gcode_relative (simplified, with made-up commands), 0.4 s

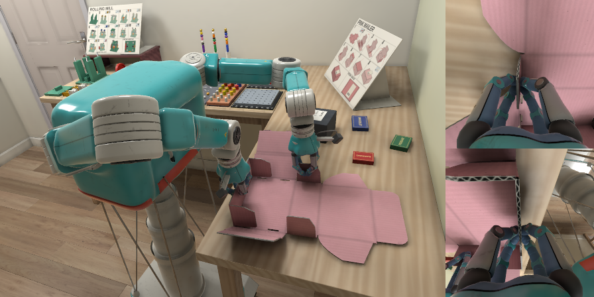R 336 -45 53, -1 27 -96, -78 60 18, 1, tips 0 -7 122, 7 0 121, 0 8 122, -7 0 122. L 483 103 41, 9 1 -100, 80 -60 7, 3, tips 0 7 122, 10 0 123, 0 -9 123, -7 0 123. Base. Camera 647 -653 609, -42 74 -52, 90 43 -11

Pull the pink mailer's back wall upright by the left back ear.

T1 G91 G1 X0.0 Y0.0 Z0.0 A0.0 B0.0 C0.0 S0.5
T2 G91 G1 X-19.2 Y-4.4 Z6.5 A1.2 B-9.4 C0.0 S0.0
T2 M100 (thumb) 0.0 -6.0 -6.0
T2 M100 (index) -7.7 0.0 -7.2
T2 M100 (middle) 0.0 7.9 -8.6
T2 M100 (ring) 8.7 0.0 -10.4
